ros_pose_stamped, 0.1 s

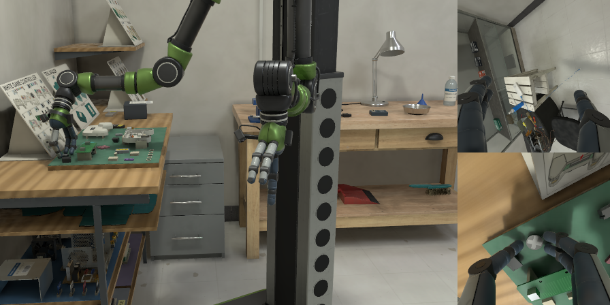R 571 -425 40, -1 0 -100, -74 -68 0, 31, tips 0 -25 146, 12 24 147, -12 23 147. L 346 470 131, 43 40 -81, -60 -54 -59, 126, tips 0 75 145, 12 -74 147, -12 -74 147. Base. Camera 905 1298 474, -48 -84 -26, -87 50 -1
right_pose: {position: {x: 0.5712, y: -0.4247, z: 0.0397}, orientation: {x: -0.915, y: 0.402, z: 0.003, w: 0.000}}
right_gripper: {position: 0.0314}
right_thumb: {thumb_x: 0.0000, thumb_y: -0.0249, thumb_z: 0.1456}
right_index: {index_x: 0.0115, index_y: 0.0235, index_z: 0.1465}
right_middle: {middle_x: -0.0115, middle_y: 0.0235, middle_z: 0.1469}
left_pose: {position: {x: 0.3460, y: 0.4697, z: 0.1307}, orientation: {x: -0.869, y: 0.387, z: -0.121, w: 0.285}}
left_gripper: {position: 0.1261}
left_thumb: {thumb_x: 0.0000, thumb_y: 0.0752, thumb_z: 0.1454}
left_index: {index_x: 0.0115, index_y: -0.0741, index_z: 0.1465}
left_middle: {middle_x: -0.0115, middle_y: -0.0741, middle_z: 0.1465}
base: {forward: 0.0000, left: 0.0000, turn_left: 0.000}

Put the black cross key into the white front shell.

right_pose: {position: {x: 0.5710, y: -0.4252, z: 0.0361}, orientation: {x: -0.915, y: 0.403, z: 0.003, w: 0.000}}
right_gripper: {position: 0.0312}
right_thumb: {thumb_x: 0.0000, thumb_y: -0.0250, thumb_z: 0.1456}
right_index: {index_x: 0.0115, index_y: 0.0236, index_z: 0.1465}
right_middle: {middle_x: -0.0115, middle_y: 0.0236, middle_z: 0.1469}
left_pose: {position: {x: 0.3460, y: 0.4698, z: 0.1306}, orientation: {x: -0.868, y: 0.387, z: -0.121, w: 0.286}}
